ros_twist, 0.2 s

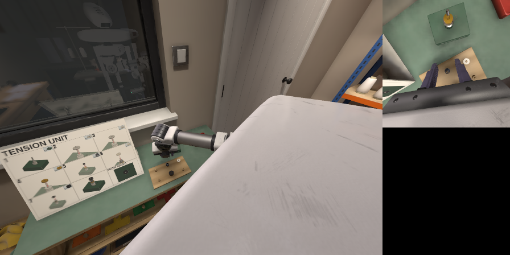R 605 -319 76, 26 -21 -94, -63 -78 0, 41. Base. Camera 225 -66 609, 50 -60 -62, -76 -64 0

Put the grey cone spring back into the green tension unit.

twist: {linear: {x: -0.059, y: 0.076, z: -0.075}, angular: {x: -0.03, y: -0.01, z: 0.06}}
gripper: {position: 0.027}
cmd_vel: {linear: {x: 0.000, y: 0.000}, angular: {z: 0.00}}
